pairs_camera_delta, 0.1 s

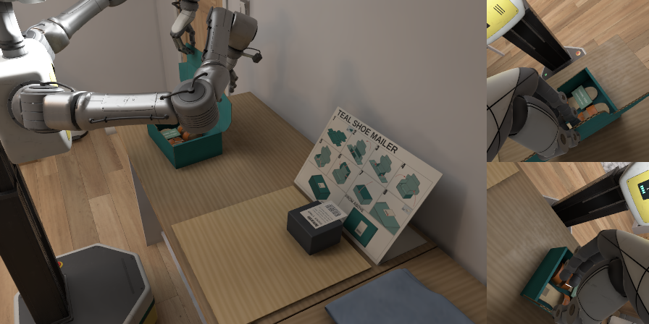R -61 -227 1297, 13 46 88, -86 49 -13, 34, tips 14 26 134, 25 76 135, 7 75 135, -11 77 132. L -201 -429 1490, 33 64 69, 79 -59 17, 0, tips 17 -41 133, 27 -55 135, 7 -57 134, -11 -55 132. Base. Camera 857, 0 -82 -57

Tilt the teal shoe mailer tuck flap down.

R: position x=+0 y=+0 z=+0 thumb thumb_x=+0 thumb_y=+0 thumb_z=+0 index index_x=+0 index_y=+0 index_z=+0 middle middle_x=+0 middle_y=+1 middle_z=+0 | L: position x=-9 y=+6 z=-2 rotation rx=+3.0 ry=+2.5 rz=-3.6 thumb thumb_x=+4 thumb_y=-31 thumb_z=-15 index index_x=-6 index_y=+17 index_z=-8 middle middle_x=+0 middle_y=+7 middle_z=-3 ring ring_x=+0 ring_y=+6 ring_z=-3 | base forward=+0 left=+0 turn_left=+0.0
